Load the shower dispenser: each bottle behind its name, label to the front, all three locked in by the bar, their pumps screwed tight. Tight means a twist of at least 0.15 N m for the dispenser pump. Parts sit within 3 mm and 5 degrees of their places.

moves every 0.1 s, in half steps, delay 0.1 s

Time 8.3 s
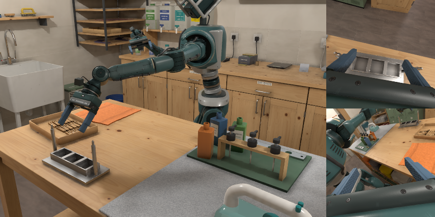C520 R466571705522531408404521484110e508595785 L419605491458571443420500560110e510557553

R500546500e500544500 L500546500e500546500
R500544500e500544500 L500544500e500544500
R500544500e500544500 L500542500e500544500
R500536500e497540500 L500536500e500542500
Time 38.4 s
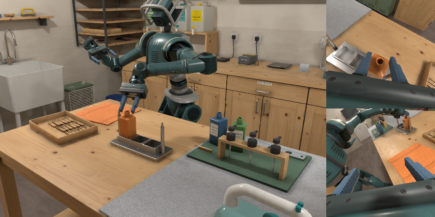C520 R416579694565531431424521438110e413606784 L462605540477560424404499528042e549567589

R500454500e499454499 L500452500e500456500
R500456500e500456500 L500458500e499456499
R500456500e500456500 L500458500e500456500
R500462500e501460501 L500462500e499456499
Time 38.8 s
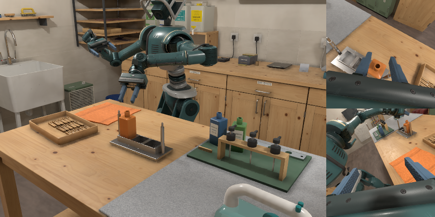C520 R416569694565531431424521438110e412596784 L462594540477560424404499528042e549557589

R500478500e504470504 L500476500e499464499
hold
R500500500
hold
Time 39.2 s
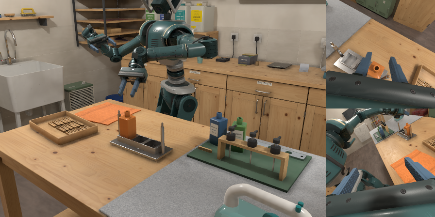C520 R416564694565531431424521438110e413590784 L462589540477560424404499528042e549550589

hold
hold
L513500499500492500504
L531502495500484500500
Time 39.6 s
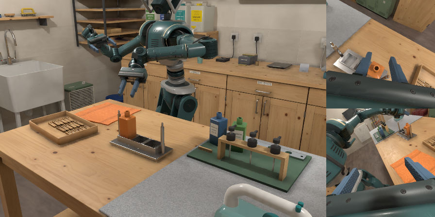C520 R416564694565531431424521438110e413590784 L462589540477560424404499528042e549550589

L557506493500474500500
L580508491500464500500
L602510489500452500500
L618512488500444500500
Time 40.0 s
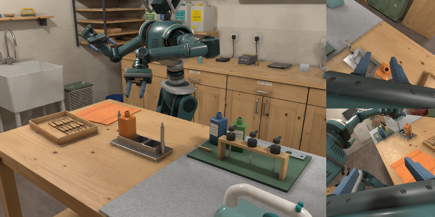C520 R416564694565531431424521438110e413590784 L473590539491560421401499511046e552549591

L625512490500440500500
L625512490501440499500
L623512491501440499500
L623512494501440499500e522500512
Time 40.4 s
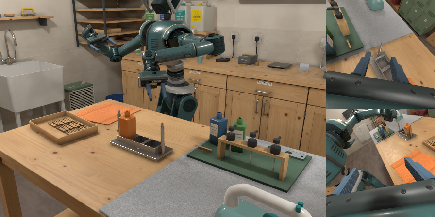C520 R416564694565531431424521438110e413590784 L498593537523561424405498470046e557547593

L623512494499440499500e519500512
L622512495500440500500
L622514498500440500500
L619512498500442500500
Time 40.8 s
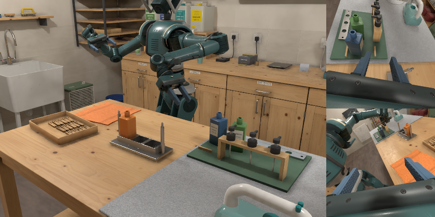C520 R416564694565531431424521438110e413590784 L524595535553561441427499432046e562546596

L605510498501448499500
L589508499501456499500
L564506501500468500500
L541504500500480500500
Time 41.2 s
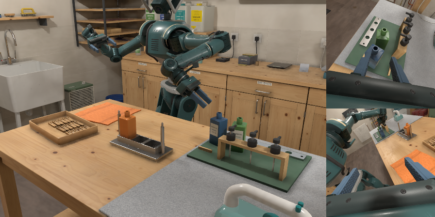C520 R416564694565531431424521438110e413590784 L546598535571561466457499410046e564545598

L518500499500490500500
hold
hold
L499500501
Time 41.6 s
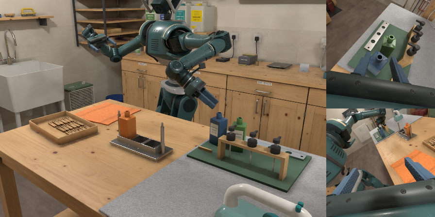C520 R416564694565531431424521438110e413590784 L552598535574561473466499406046e564544598

Le504510502
hold
hold
hold
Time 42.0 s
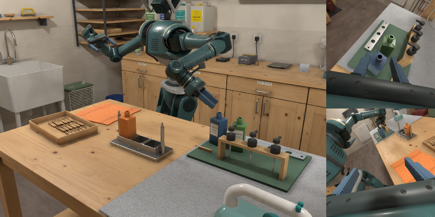C520 R416564694565531431424521438110e413589784 L552598535574561473466499406046e565546598

L506510497
L511520495
L519534491
L522542491499500499500
